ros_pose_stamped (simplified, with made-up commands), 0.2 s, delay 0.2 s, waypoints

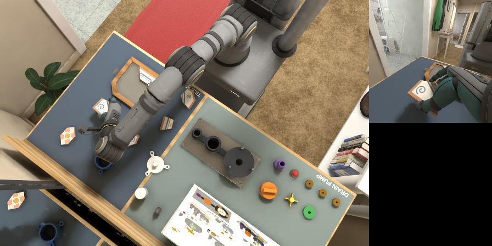R 500 -209 62, 6 -62 -78, -100 -9 0, 35, tips 13 7 105, 13 70 105, 5 38 52. Base. Camera 551 157 1075, -16 -12 -98, -59 81 0
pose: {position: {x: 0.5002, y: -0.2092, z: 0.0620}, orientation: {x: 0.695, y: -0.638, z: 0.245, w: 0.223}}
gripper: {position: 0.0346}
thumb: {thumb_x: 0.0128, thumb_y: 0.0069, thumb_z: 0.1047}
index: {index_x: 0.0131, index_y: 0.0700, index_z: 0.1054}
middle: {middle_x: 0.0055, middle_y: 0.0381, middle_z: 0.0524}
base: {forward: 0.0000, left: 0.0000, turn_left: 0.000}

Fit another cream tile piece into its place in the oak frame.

pose: {position: {x: 0.5007, y: -0.2088, z: 0.0618}, orientation: {x: 0.696, y: -0.640, z: 0.238, w: 0.222}}
gripper: {position: 0.0192}
thumb: {thumb_x: 0.0129, thumb_y: 0.0176, thumb_z: 0.1040}
index: {index_x: 0.0135, index_y: 0.0600, index_z: 0.1049}
middle: {middle_x: 0.0055, middle_y: 0.0381, middle_z: 0.0523}
base: {forward: -0.0181, left: -0.0425, turn_left: 0.002}
